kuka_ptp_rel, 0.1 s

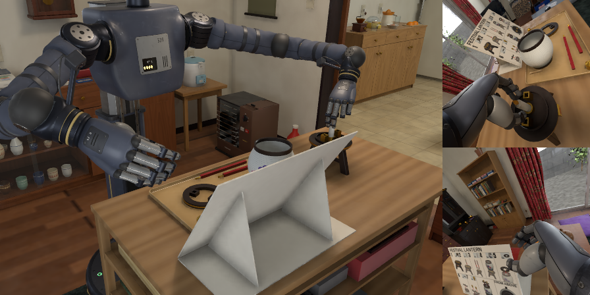R joints 50 57 -24 72 -76 59 -155, 655 -379 325, 18 86 -48, 98 -20 1, 34, tips 15 23 125, 21 71 125, 4 71 125, -12 72 122, -28 74 109. L joints 66 60 -62 70 113 -77 -69, 565 371 160, -1 -4 -100, -30 95 -4, 34, tips 15 -22 124, 24 -71 125, 6 -71 125, -10 -40 66, -22 -40 59. Torso joints 705. Base. Camera 1157 -755 618, -64 65 -41, 71 70 1

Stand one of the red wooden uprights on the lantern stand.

R: PTP_REL {A1 -0.95, A2 -0.23, A3 0.25, A4 -0.15, A5 0.21, A6 -0.48, A7 -0.80}
R: GRIP(34.1)
L: PTP_REL {A1 0.03, A2 -0.07, A3 -0.03, A4 -0.15, A5 0.00, A6 -0.03, A7 -0.07}
SET_torso({t1 7.4})
